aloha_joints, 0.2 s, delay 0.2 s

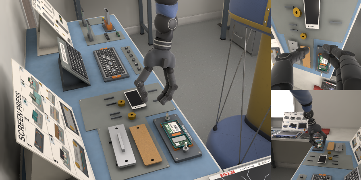R joints 104 15 -113 106 -59 -10 13, 769 94 84, 30 14 -94, -93 25 -26, 41, tips 0 -33 177, 15 31 178, -15 31 178. Torso joints 682. Camera 1213 801 703, -38 -73 -57, -86 51 -7
[1.818, 0.259, -1.980, 1.847, -1.038, -0.175, 0.224, 0.27, 0.000, -0.033, 0.177, 0.015, 0.031, 0.178, -0.015, 0.031, 0.178, 0.682]

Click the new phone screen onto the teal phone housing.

[1.843, 0.329, -2.021, 1.804, -1.085, 0.002, 0.107, 0.27, 0.000, -0.033, 0.177, 0.015, 0.031, 0.178, -0.015, 0.031, 0.178, 0.682]
